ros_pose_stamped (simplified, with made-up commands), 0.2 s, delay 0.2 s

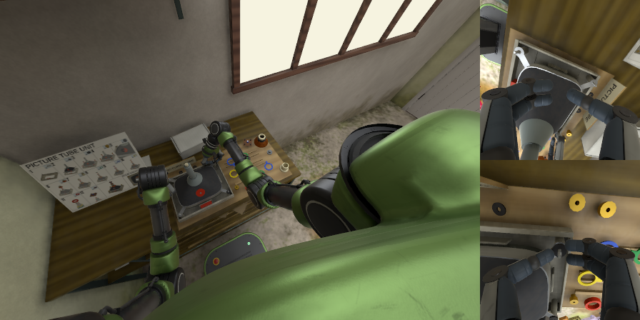R 580 -99 860, 0 0 -100, 19 -98 0, 15, tips 0 -17 129, 12 15 131, -12 15 131. L 480 146 952, 0 0 -100, 94 33 0, 19, tips 0 18 130, 12 -18 131, -12 -17 130. Base. Camera 96 -30 1640, 47 -23 -85, -43 -90 0
right_pose: {position: {x: 0.5798, y: -0.0989, z: 0.8596}, orientation: {x: 0.996, y: 0.094, z: 0.002, w: 0.001}}
right_gripper: {position: 0.0148}
right_thumb: {thumb_x: 0.0000, thumb_y: -0.0166, thumb_z: 0.1291}
right_index: {index_x: 0.0115, index_y: 0.0152, index_z: 0.1310}
right_middle: {middle_x: -0.0115, middle_y: 0.0155, middle_z: 0.1309}
left_pose: {position: {x: 0.4801, y: 0.1463, z: 0.9516}, orientation: {x: -0.580, y: -0.815, z: 0.000, w: 0.001}}
left_gripper: {position: 0.0186}
left_thumb: {thumb_x: 0.0000, thumb_y: 0.0182, thumb_z: 0.1297}
left_index: {index_x: 0.0115, index_y: -0.0178, index_z: 0.1307}
left_middle: {middle_x: -0.0115, middle_y: -0.0172, middle_z: 0.1304}
base: {forward: 0.0000, left: 0.0000, turn_left: 0.000}

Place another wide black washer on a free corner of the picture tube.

right_pose: {position: {x: 0.5799, y: -0.0984, z: 0.8680}, orientation: {x: 0.996, y: 0.094, z: 0.002, w: 0.001}}
right_gripper: {position: 0.0201}
right_thumb: {thumb_x: 0.0000, thumb_y: -0.0187, thumb_z: 0.1291}
right_index: {index_x: 0.0115, index_y: 0.0175, index_z: 0.1310}
right_middle: {middle_x: -0.0115, middle_y: 0.0177, middle_z: 0.1309}
left_pose: {position: {x: 0.4830, y: 0.1476, z: 0.9511}, orientation: {x: -0.544, y: -0.839, z: -0.002, w: -0.007}}
left_gripper: {position: 0.0188}
left_thumb: {thumb_x: 0.0000, thumb_y: 0.0184, thumb_z: 0.1298}
left_index: {index_x: 0.0115, index_y: -0.0179, index_z: 0.1306}
left_middle: {middle_x: -0.0115, middle_y: -0.0174, middle_z: 0.1305}
base: {forward: 0.0000, left: 0.0001, turn_left: 0.000}
